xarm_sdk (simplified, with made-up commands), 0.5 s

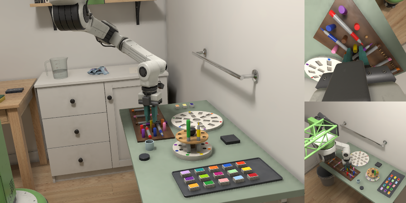R 619 76 813, 0 0 -100, -82 58 0, 23. Base. Camera 402 -1222 1334, 16 93 -32, 98 -19 -5
arm.set_servo_cartesian([619.2, 75.5, 813.4, -179.7, 0.0, -125.3])
arm.set_gripper_position(211)
base.move(0.0, 0.0, 0.0)

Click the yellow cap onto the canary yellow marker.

arm.set_servo_cartesian([619.9, 75.5, 797.7, -179.6, 0.0, -125.3])
arm.set_gripper_position(3)
